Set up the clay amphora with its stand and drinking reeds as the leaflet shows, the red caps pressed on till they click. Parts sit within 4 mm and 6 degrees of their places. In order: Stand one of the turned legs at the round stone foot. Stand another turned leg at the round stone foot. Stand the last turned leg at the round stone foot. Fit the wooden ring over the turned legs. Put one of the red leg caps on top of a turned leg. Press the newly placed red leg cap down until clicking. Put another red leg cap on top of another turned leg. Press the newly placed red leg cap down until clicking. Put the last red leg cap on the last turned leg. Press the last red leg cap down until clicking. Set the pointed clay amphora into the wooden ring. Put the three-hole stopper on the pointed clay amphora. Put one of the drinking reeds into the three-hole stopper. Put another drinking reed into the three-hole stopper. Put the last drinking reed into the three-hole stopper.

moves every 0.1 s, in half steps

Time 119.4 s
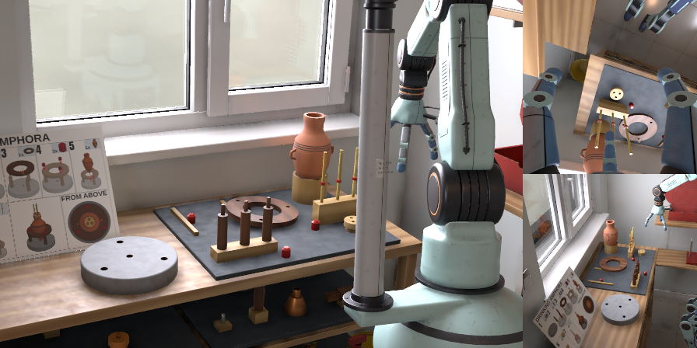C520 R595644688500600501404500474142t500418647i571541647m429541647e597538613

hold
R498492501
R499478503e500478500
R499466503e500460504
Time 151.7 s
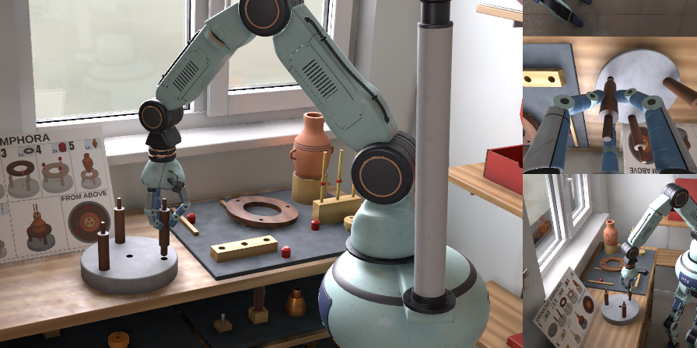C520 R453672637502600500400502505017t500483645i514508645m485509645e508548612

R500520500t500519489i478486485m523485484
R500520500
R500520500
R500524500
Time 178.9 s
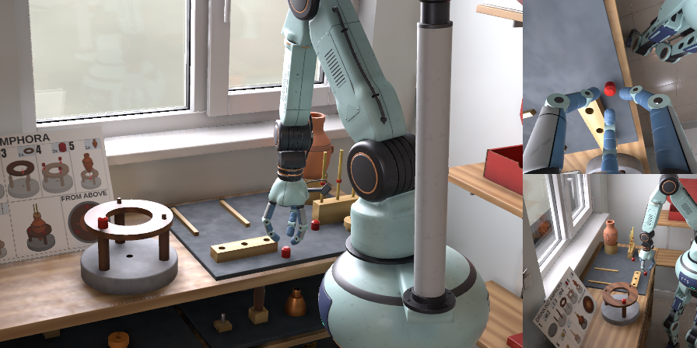C520 R524689661500600501466501406034t500475647i521512646m478512647e532543635

R500508500
R500502500
hold
hold
R500518500497500499500
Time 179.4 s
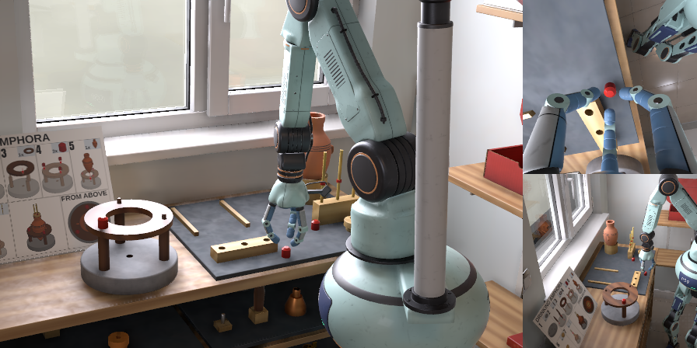C520 R524689661500600501466501406034t500475647i521512646m478512647e531544636

R500536500
R500540500
R500530500
R500516500
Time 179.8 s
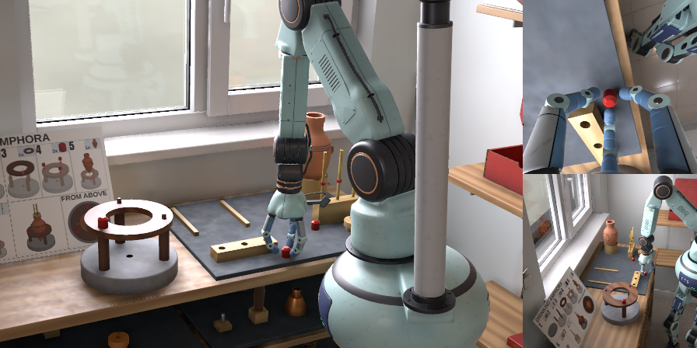C520 R524696661501600500466500406034t500475647i521512646m478512647e528550642

R500504500
hold
Rt500506500i495497500m505497500
Rt500512500i490494500m511494500
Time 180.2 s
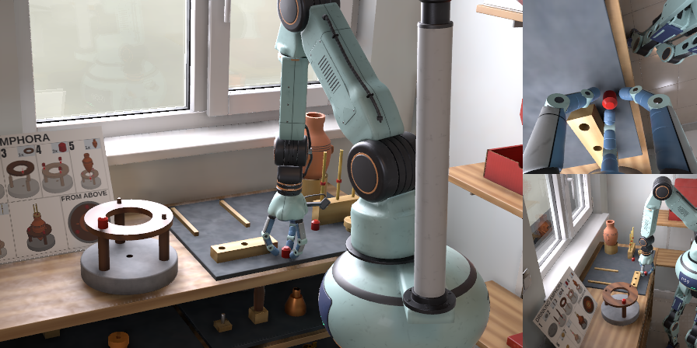C520 R524697661501600500466500406032t500476647i520512647m479512647e527550642

Rt500507500i494497500m506497500
Rt500505498i493496497m507496497
Rt500508495i488493493m512493493
Rt500514493i482489489m519489489
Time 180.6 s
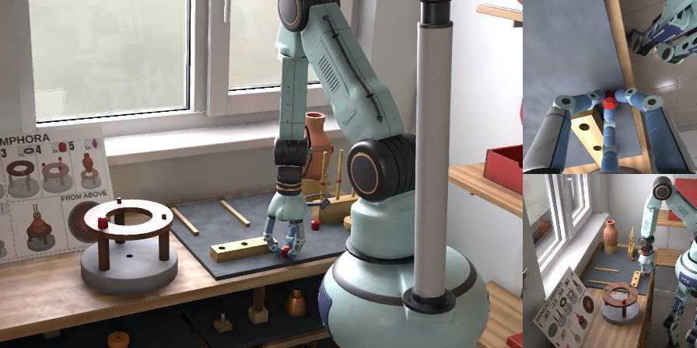C520 R524697661501600500466500406017t500483646i514508646m485508646e527550642

Rt500514493m518490489
hold
Rm517491490
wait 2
R497478499
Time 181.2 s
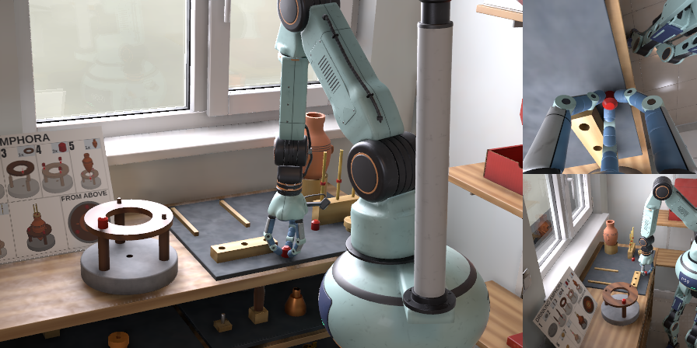C520 R524697661501600500466500406016t500484646i514508646m486508646e527550642

R493454500
R478432499
R460424499
R436434499
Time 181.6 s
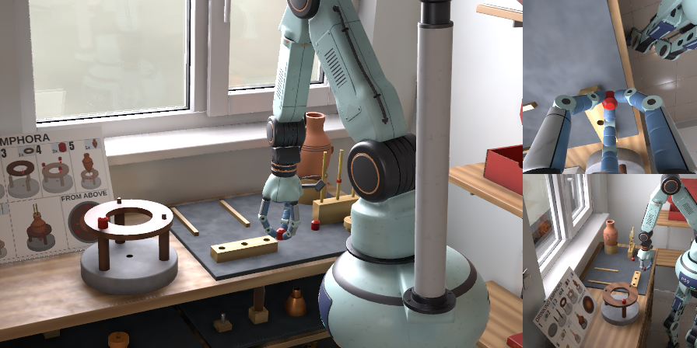C520 R519684660501600500466501406016t500484646i514508646m486508646e531541630

R417454499
R406464499498500501500
R403468498
R402470496
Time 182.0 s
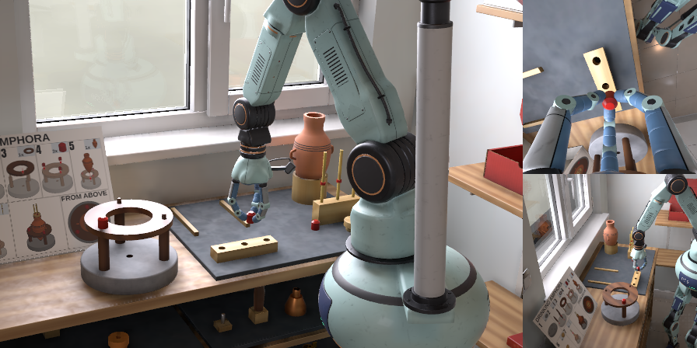C520 R499674660501600500466500406016t500484646i514508646m486508646e528539623

R402470496
R400470497
R403472498
R406472499
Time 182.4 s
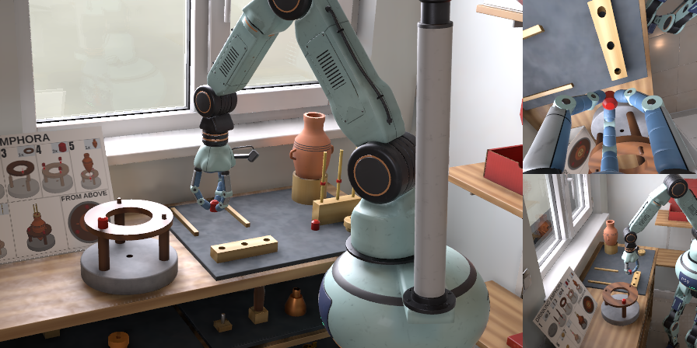C520 R478668659501600500466500406016t500484646i514508646m486508646e521541620

R401470499
R402470496
R403470498
R403470498
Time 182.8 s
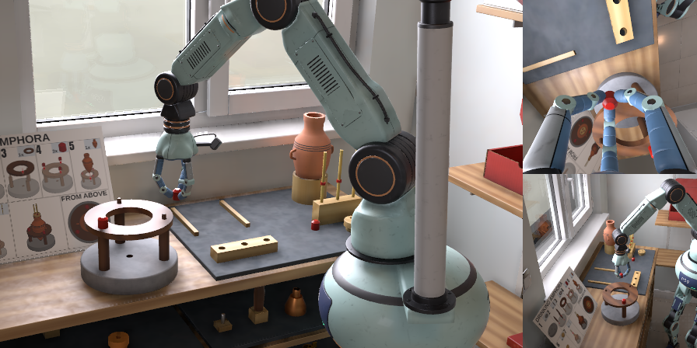C520 R456661658501600500466500406016t500484646i514508646m486508646e513546619

R403472498
R402472496
R405472497
R412478497
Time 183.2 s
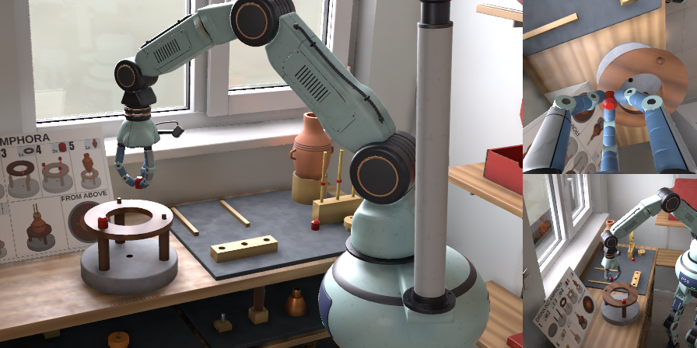C520 R435654657501600499466500406016t500484646i514508646m486508646e503555620

R422488498
R452506499
R484522500
R498518501
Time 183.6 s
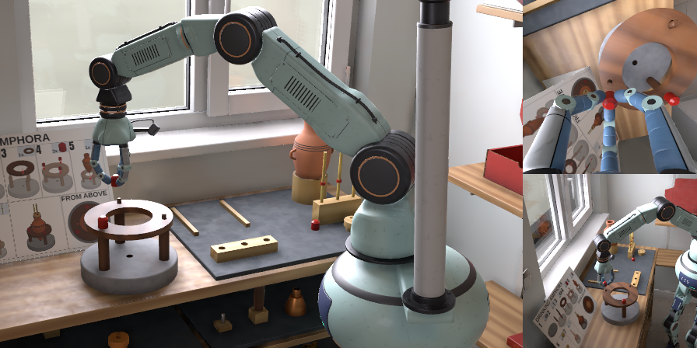C520 R423654657501600499466500406016t500484646i514508646m486508646e496564621

R500508500499500503500
hold
R500500500501500502500
hold
